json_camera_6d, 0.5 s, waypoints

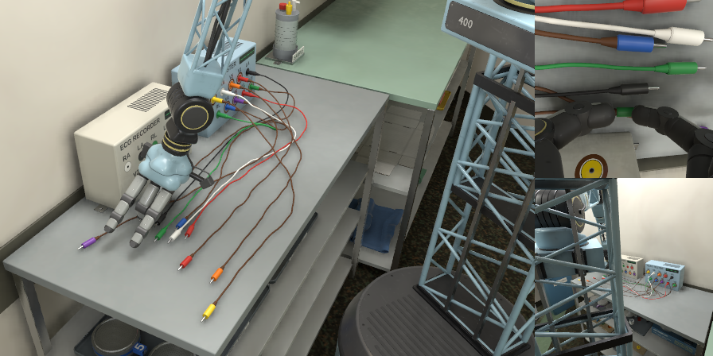R -256 75 1230, -37 78 50, -33 39 -86, 17, tips 0 -22 158, 30 125 157, 0 19 160, -30 124 157. Base. Camera 790, 4 -82 -57
{"arm": {"position": [-0.256, 0.075, 1.230], "rotation": [0.868, 0.485, -0.108, -0.327, 0.393, -0.860], "gripper": 0.017, "thumb": [0.000, -0.022, 0.158], "index": [0.030, 0.125, 0.157], "middle": [0.000, 0.019, 0.160], "ring": [-0.030, 0.124, 0.157]}, "base": [0.000, 0.000, 0.000]}

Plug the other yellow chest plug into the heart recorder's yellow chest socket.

{"arm": {"position": [-0.286, 0.106, 1.189], "rotation": [0.871, 0.478, -0.110, -0.326, 0.396, -0.858], "gripper": 0.017, "thumb": [0.000, -0.021, 0.159], "index": [0.030, 0.125, 0.157], "middle": [0.000, 0.019, 0.160], "ring": [-0.030, 0.125, 0.157]}, "base": [0.000, 0.000, 0.000]}
